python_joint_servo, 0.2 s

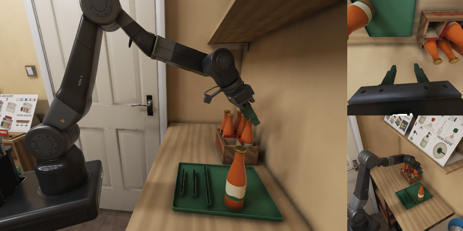R joints 9 35 73 -10 38 17, 701 -193 242, 54 -19 -82, 35 94 1, 48. Torso joints 463. Base. Camera 281 -590 414, 31 90 -29, 94 -33 -1
arm.servo_j([0.162, 0.609, 1.276, -0.168, 0.657, 0.295])
arm.gripper.move(0.048)
torso.move(0.463)
base.move(0.000, 0.000, 0.000)

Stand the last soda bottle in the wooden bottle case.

arm.servo_j([0.231, 0.551, 1.369, -0.180, 0.629, 0.301])
